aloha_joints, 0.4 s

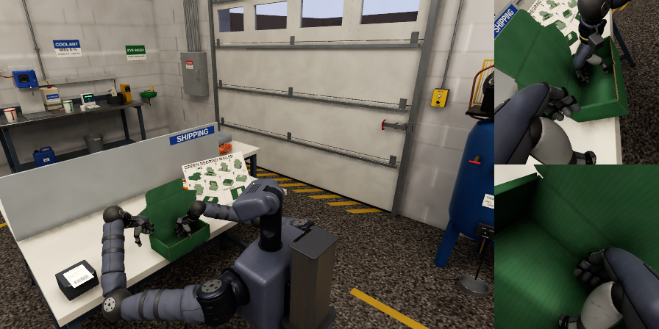R joints 70 17 -60 81 40 -82 44, 659 -44 823, 0 0 -100, 99 14 0, 58, tips 15 11 124, 21 84 126, 4 84 125, -13 85 121, -27 86 109. L joints 74 37 -38 83 89 -90 -24, 594 184 971, 4 -9 -99, -44 89 -10, 60, tips 15 -9 124, 21 -84 125, 4 -84 125, -13 -85 122, -27 -87 109. Torso joints 527. Base. Camera -471 621 1739, 65 -65 -38, -71 -70 -2
[1.289, 0.654, -0.664, 1.453, 1.547, -1.575, -0.422, 0.63, 0.015, -0.009, 0.124, 0.021, -0.084, 0.125, 0.004, -0.084, 0.125, -0.013, -0.085, 0.122, -0.027, -0.087, 0.109, 1.217, 0.301, -1.052, 1.422, 0.700, -1.440, 0.770, 0.60, 0.015, 0.011, 0.124, 0.021, 0.084, 0.126, 0.004, 0.084, 0.125, -0.013, 0.085, 0.121, -0.027, 0.086, 0.109, 0.527, 0.000, 0.000, 0.000]

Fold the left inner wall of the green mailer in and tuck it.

[1.287, 0.659, -0.663, 1.460, 1.546, -1.574, -0.411, 0.63, 0.015, -0.009, 0.124, 0.021, -0.085, 0.126, 0.004, -0.084, 0.125, -0.013, -0.085, 0.122, -0.027, -0.087, 0.109, 1.221, 0.287, -1.054, 1.412, 0.700, -1.436, 0.763, 0.63, 0.014, 0.009, 0.124, 0.021, 0.084, 0.126, 0.004, 0.084, 0.125, -0.013, 0.084, 0.121, -0.027, 0.086, 0.109, 0.527, 0.000, 0.000, 0.000]
